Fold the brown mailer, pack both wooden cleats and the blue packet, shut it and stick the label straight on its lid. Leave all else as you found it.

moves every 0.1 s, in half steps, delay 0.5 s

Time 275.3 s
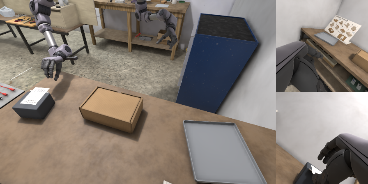C543 R382611402496557418501418443032t515522625i523570625m505569625r489540566l473538560e344554504 L542599475439557445433500574071t515512623i526397625m505456574r489460566l473462560e505581585

hold
R500500500
hold
hold
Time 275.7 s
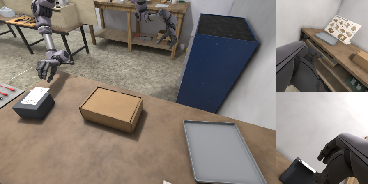C543 R375613402491550414502414450030t515524625i522569625m505569625r489540566l473538559e346556504 L542599475439557445433500574071t515512623i526397625m505456574r489460566l473462560e505581585

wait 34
R514500500499496501500
R527500498499492501500
R523500497
hold
hold
hold
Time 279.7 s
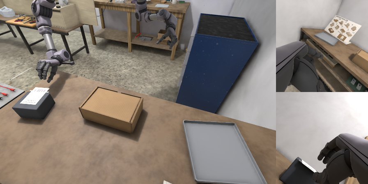C543 R375613402491550414502414449030t515525625i522569625m505569625r489540566l473538560e346556504 L542599475439557445433500574071t515512623i526397625m505456574r489460566l473462560e505581585

hold
hold
R501500501
hold
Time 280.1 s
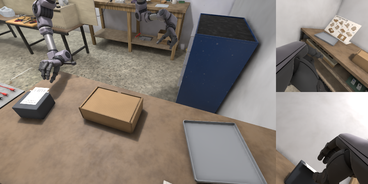C543 R379613402493550414504414450030t515525625i522569625m505569625r489540566l473538560e347557504 L542599475439557445433500574071t515512623i526397625m505456574r489460566l473462560e505581585

hold
hold
hold
hold
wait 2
